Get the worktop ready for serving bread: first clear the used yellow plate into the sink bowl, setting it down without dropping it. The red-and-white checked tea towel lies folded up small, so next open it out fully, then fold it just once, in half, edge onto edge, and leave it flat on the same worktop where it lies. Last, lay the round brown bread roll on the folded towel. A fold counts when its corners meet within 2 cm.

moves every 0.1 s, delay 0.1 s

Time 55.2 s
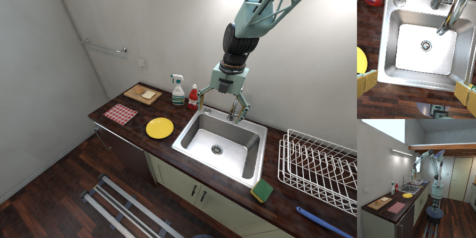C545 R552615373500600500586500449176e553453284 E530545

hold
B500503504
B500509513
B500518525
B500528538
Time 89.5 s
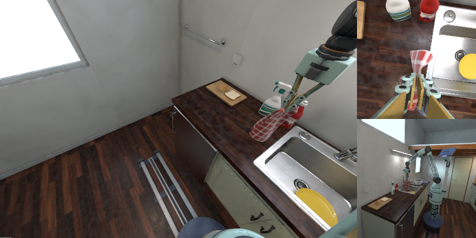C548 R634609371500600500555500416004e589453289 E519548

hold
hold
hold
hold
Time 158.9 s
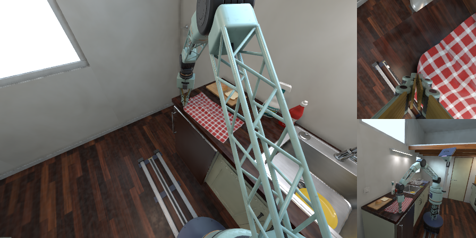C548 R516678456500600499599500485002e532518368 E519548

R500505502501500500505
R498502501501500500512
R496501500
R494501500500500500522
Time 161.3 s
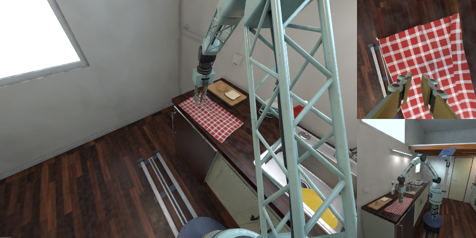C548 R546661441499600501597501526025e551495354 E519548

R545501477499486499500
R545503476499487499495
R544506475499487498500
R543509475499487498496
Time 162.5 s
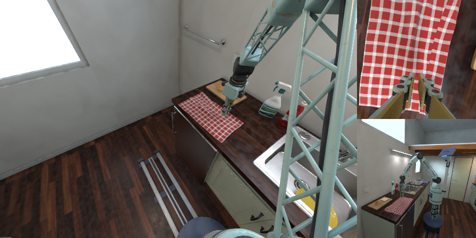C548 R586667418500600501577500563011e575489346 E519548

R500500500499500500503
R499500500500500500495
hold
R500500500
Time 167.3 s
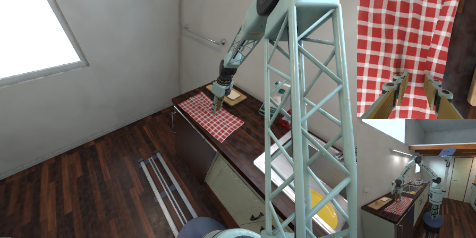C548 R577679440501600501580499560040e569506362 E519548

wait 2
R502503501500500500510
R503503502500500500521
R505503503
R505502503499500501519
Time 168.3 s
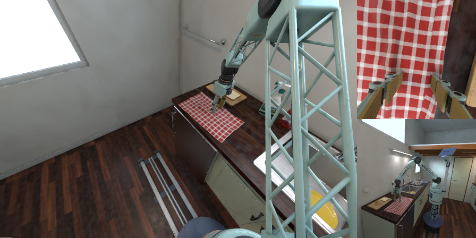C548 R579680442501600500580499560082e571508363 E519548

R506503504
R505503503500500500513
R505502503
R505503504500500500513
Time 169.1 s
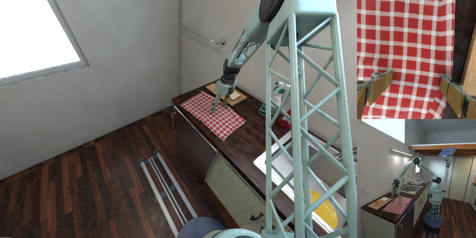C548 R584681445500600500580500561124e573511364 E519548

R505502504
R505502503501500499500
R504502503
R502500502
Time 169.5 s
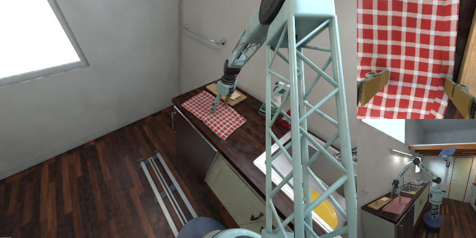C548 R586682446501600501580498561136e574512365 E519548

R501493501
R501484500
R500477500
R500475500
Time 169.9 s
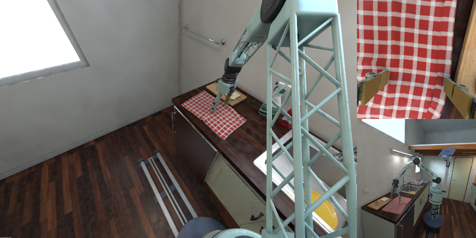C548 R586679447502600501580498561136e574510364 E519548

R500478500
R500482500
R500490500
hold
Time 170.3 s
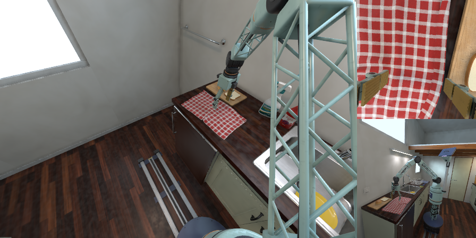C548 R586669447502600502580497561136e573504359 E519548

hold
hold
hold
R487500494500500500480
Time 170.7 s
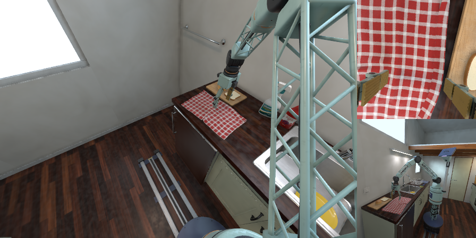C548 R586668447502600502580498561136e574504360 E519548

R474501487500500500460
R465501483500500500460
R465501483499500500460
R465502483499500501462
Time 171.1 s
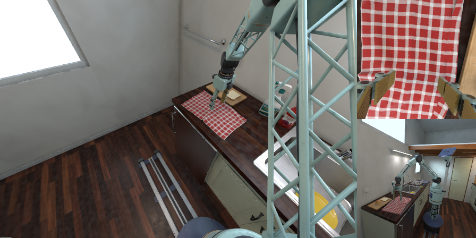C548 R575669441502600502580497560100e568501358 E519548

R464501483499500501460
R466501483499500501468
R465501483498500501460
R465504483
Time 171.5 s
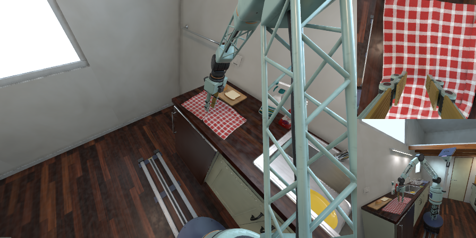C548 R561669434502600501580498560042e559497355 E519548

R467508484499500502485
R476516488
R487523493
R494523497
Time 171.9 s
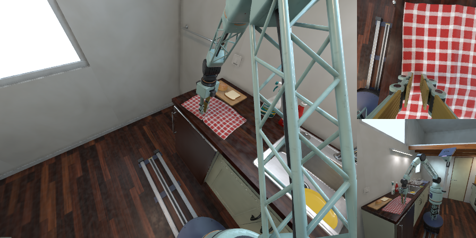C548 R548676428501600501580499560020e551498356 E519548

R497516498
R494507496
R488503492
R484503490
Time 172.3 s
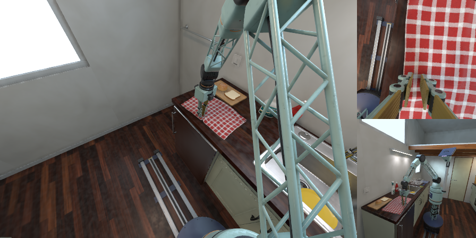C548 R545680426500600500580500560020e549500357 E519548

R484502489
R485502489
R485501490
R491491494
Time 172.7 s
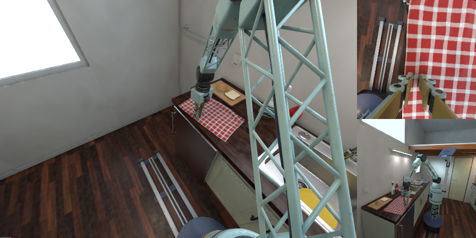C548 R539680423500600501580499560020e546498356 E519548

R497481499499500500497
R502473511
R505475525499499501497
R508481539
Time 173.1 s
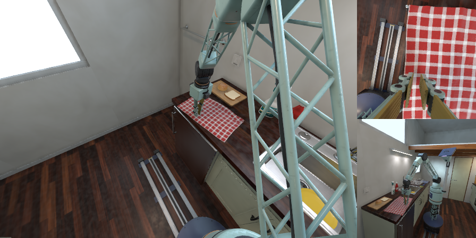C548 R539670426500600500579500561017e545494352 E519548

R509488547500499500500
R509491551500499500500
R509492552501498500496
R510493553
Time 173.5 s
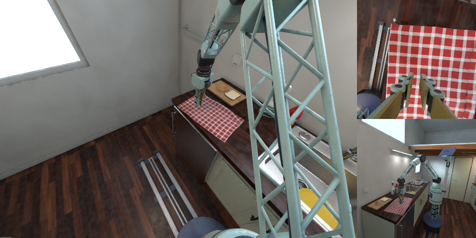C548 R542665444500600499578501562014e548500357 E519548

R510496553502499500500
R511500553502499500500
R511504552502498500500
R510508551
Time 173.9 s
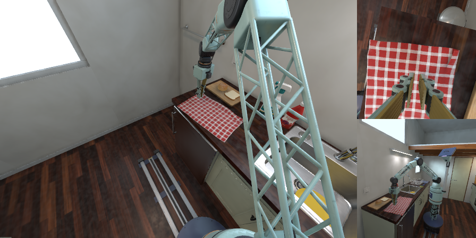C548 R546664466500600498577502564013e550514367 E519548

R510510549503498499503
R509510541
R507507530503499500500
R504504517503499500496
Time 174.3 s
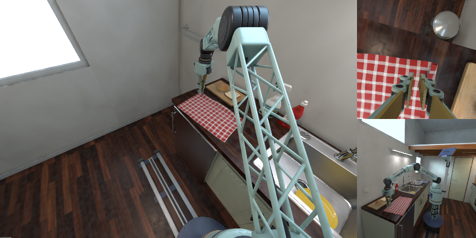C548 R550667485500600498576501566016e553533378 E519548

hold
hold
hold
hold
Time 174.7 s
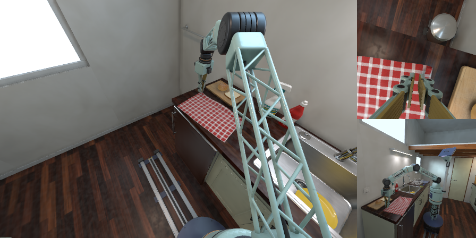C548 R550668488500600500575500566010e553536379 E519548

hold
R496509500502499497500
R492519500505498494500
R489525500507498493500
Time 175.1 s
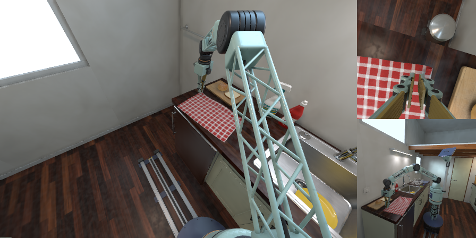C548 R549670488502600502574497567010e552536379 E519548

R490524499507498493500
R493519499505499495500
R497513500502499497513
R502505502499500500500
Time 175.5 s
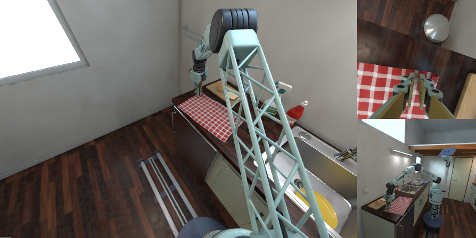C548 R546679487510599510572486568010e546534378 E519548

R503502503497500503526
R505502505497500504500
R505502505497500503525
R506502506498500502500
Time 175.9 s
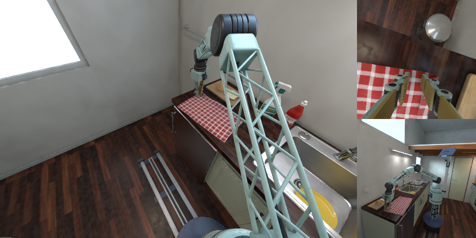C548 R548679489507600507573490568038e547538380 E519548

R507502506498500502516
R507502505499500502500
R506503505499500502516
R506503505
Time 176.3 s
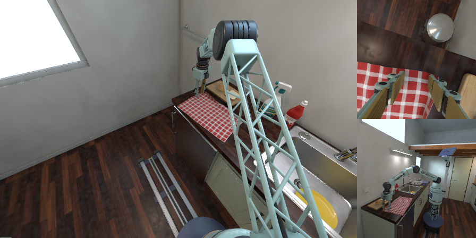C548 R550679492504600504573495568071e551543382 E519548

R506503506499500501517
R506503506
R506503506
R505502504
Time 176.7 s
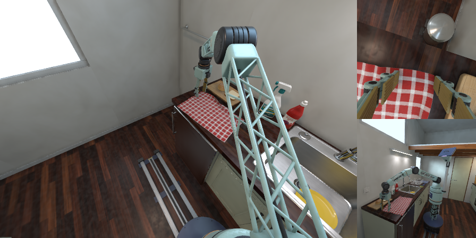C548 R553679494503600502573497568088e553548384 E519548

R503502502
hold
hold
hold
R500491501500500500494
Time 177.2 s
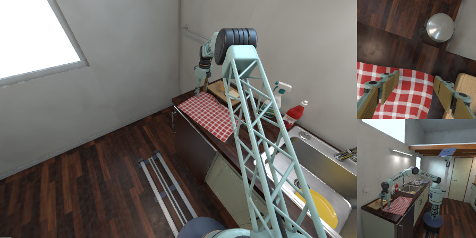C548 R553679494502600502573497568088e554548384 E519548

R501480499500500499490
R506473489501500499484
R512476477501500500480
R519485466500500500500
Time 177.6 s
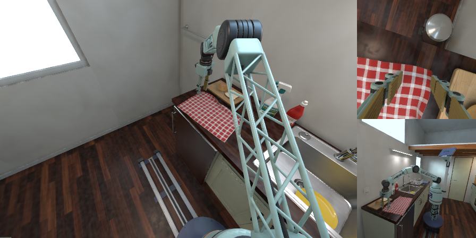C548 R556671490503600504573495568063e555537380 E519548

R523493459500501499483
R524498455
R525497454499501499482
R525498455
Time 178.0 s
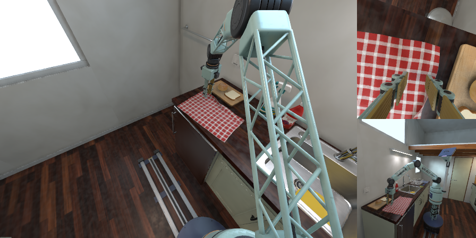C548 R566669471504600506574493567037e560517370 E519548

R524498455498501499483
R525498455
R524500456498501499489
R522507462499501498500
